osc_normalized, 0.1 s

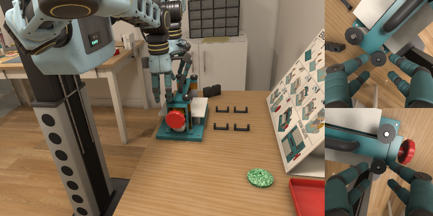R 349 -93 944, 0 0 -100, 23 -97 0, 35, tips 19 -26 131, 19 25 131, -19 24 131, -19 -25 131. L 353 93 944, 0 0 -100, -72 -70 0, 34, tips 18 25 131, 19 -25 131, -19 -25 131, -19 25 131. Base. Camera 546 -757 1257, -26 85 -46, 96 24 -10

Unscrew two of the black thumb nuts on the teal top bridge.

[0.003, 0.028, 0.000, -0.002, 0.004, -0.352, 0.38, 0.000, 0.000, 0.000, 0.000, 0.000, 0.000, 0.000, 0.000, 0.000, 0.000, 0.000, 0.000, 0.026, 0.003, 0.000, 0.000, 0.000, -0.352, 0.40, 0.000, 0.000, 0.000, 0.000, 0.000, 0.000, 0.000, 0.000, 0.000, 0.000, 0.000, 0.000, 0.000, 0.000, 0.000]
